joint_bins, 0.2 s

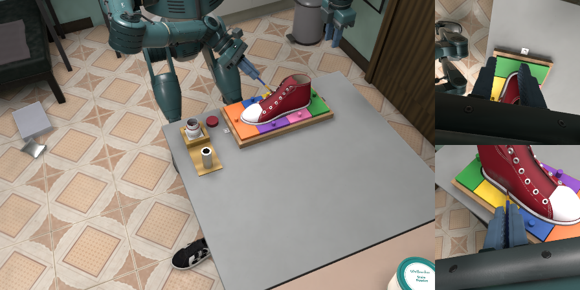R joints 100 7 -114 128 -154 66 -84, 363 107 840, 59 53 -61, 72 -69 10, 6. L joints 108 72 -95 110 99 -100 -52, 402 351 922, -1 0 -100, 100 -1 -1, 30. Torso joints 269. Base. Camera 1222 -303 1647, -61 19 -77, 36 93 -6

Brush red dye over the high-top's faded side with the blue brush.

129 135 125 135 125 127 128 1 128 128 128 128 128 128 128 70 128 128 128 128
